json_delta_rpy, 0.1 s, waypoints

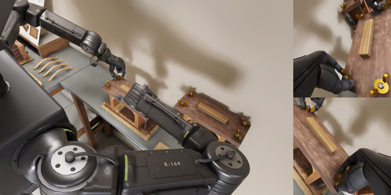R 430 -64 156, -1 1 -100, 95 31 -1, 8, tips 5 24 104, 14 54 105, 5 36 61, -8 34 54, -18 33 49. L 488 166 156, 0 0 -100, -76 65 0, 9, tips 20 -24 105, 12 -56 106, 6 -36 61, -8 -34 55, -17 -33 49. Base. Camera 66 -385 761, 51 44 -74, 68 -73 3

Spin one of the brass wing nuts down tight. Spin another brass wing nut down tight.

{"right": {"position": {"x": 0.4, "y": -0.1, "z": 0.1}, "rotation": {"roll": 0.1, "pitch": -0.4, "yaw": 0.5}, "grip": 0.07, "thumb": {"thumb_x": 8.3, "thumb_y": 1.2, "thumb_z": 0.7}, "index": {"index_x": -1.1, "index_y": -1.7, "index_z": 0.3}, "middle": {"middle_x": 0.0, "middle_y": 0.1, "middle_z": -1.5}, "ring": {"ring_x": -0.4, "ring_y": 0.3, "ring_z": -0.6}, "little": {"little_x": 0.4, "little_y": 0.0, "little_z": 0.2}}, "left": {"position": {"x": -0.9, "y": 0.1, "z": -0.7}, "rotation": {"roll": 0.0, "pitch": 0.0, "yaw": -0.4}, "grip": 0.09, "thumb": {"thumb_x": -6.0, "thumb_y": -1.0, "thumb_z": 0.0}, "index": {"index_x": 1.0, "index_y": 2.0, "index_z": -1.0}, "middle": {"middle_x": 0.0, "middle_y": 0.0, "middle_z": 0.1}, "ring": {"ring_x": 0.0, "ring_y": 0.0, "ring_z": -0.7}, "little": {"little_x": 0.2, "little_y": 0.0, "little_z": 0.1}}, "base": {"forward": 0.1, "left": -0.1, "turn_left": 0.0}}
